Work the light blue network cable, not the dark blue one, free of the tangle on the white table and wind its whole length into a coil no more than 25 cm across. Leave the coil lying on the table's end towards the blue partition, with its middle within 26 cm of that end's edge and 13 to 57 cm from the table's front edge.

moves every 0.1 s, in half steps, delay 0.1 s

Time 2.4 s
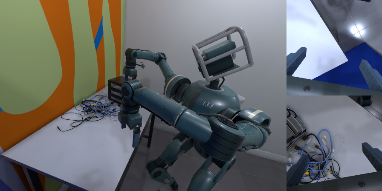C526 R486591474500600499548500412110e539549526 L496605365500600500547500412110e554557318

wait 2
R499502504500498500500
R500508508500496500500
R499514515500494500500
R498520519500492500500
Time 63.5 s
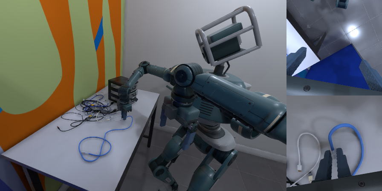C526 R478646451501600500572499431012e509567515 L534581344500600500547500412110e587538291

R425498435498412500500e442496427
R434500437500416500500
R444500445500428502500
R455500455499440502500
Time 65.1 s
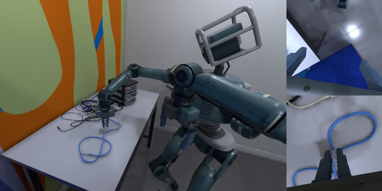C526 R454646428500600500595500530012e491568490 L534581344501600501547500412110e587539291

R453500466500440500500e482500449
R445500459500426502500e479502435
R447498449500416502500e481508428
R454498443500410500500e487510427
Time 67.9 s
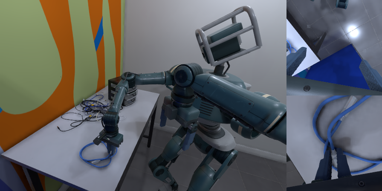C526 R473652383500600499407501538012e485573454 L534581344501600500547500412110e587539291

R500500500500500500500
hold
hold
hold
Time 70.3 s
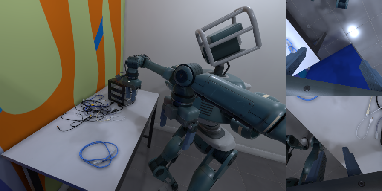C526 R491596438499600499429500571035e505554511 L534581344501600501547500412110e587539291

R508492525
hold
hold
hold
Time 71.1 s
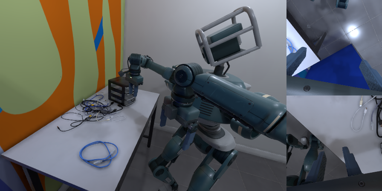C526 R494593444499600500432499574035e510556515 L534581344501600500547500412110e587539291

hold
hold
hold
hold
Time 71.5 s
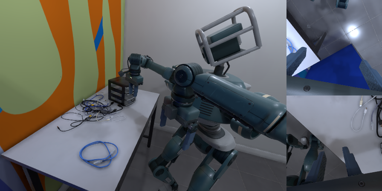C526 R494593444499600500432499574035e510556515 L534581344501600500547500412110e587539291

done
